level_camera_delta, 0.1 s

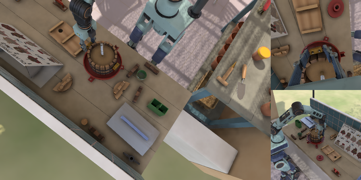R -127 857 483, 0 100 0, 59 0 80, 57. Base. Camera 1019, 15 96 25, 99 -16 0

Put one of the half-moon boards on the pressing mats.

R500492500 B500500500
